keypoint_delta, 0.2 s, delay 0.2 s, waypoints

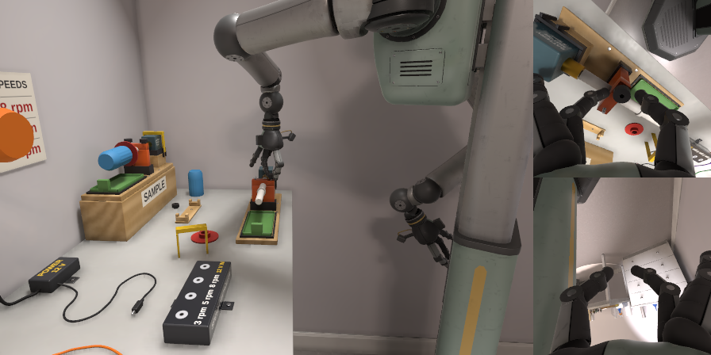R 563 525 915, 60 78 -20, 46 -14 88, 25, tips 0 -22 145, 23 102 129, 0 21 146, -23 101 131. L 14 279 1054, 0 100 0, 48 0 -88, 36, tips 0 28 145, 23 -103 129, 0 -26 146, -23 -103 129. Base. Camera 1241, 0 27 96, 100 1 0

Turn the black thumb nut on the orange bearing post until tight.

R500500500498501496502499504t500500500i500499501m500501500r500502498 L499500501527501520474501479t500500500i500500500m500499500r500500500 B500500500
